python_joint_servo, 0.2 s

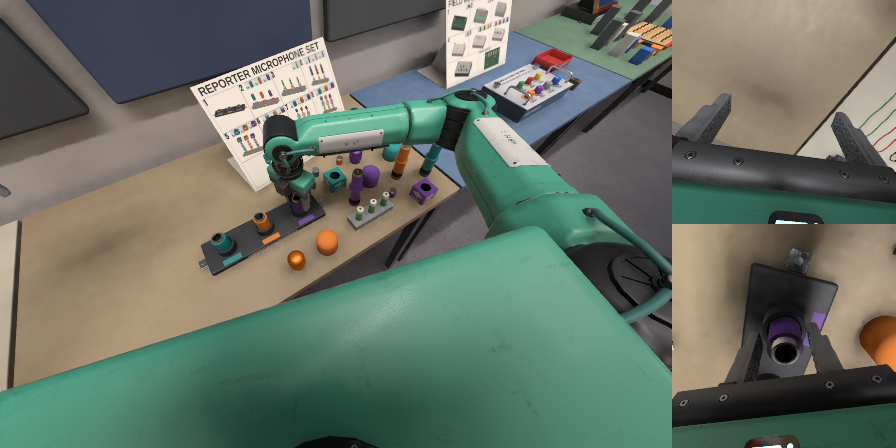R joints 78 24 -89 107 -102 90 134, 503 -28 58, 0 -1 -100, -77 -64 1, 49. L joints 98 80 -74 113 -79 112 -107, 448 460 298, -1 0 -100, -60 80 1, 110. Torso joints 593. Base. Camera 119 -18 567, 48 -15 -86, -30 -95 0
right.servo_j([1.362, 0.413, -1.555, 1.865, -1.775, 1.571, 2.331])
right.gripper.move(0.049)
left.servo_j([1.715, 1.401, -1.296, 1.980, -1.371, 1.950, -1.872])
left.gripper.move(0.110)
torso.move(0.593)
base.move(0.000, 0.000, 0.000)

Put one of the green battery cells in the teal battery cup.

right.servo_j([1.366, 0.413, -1.552, 1.868, -1.770, 1.576, 2.333])
base.move(0.000, 0.000, -0.001)
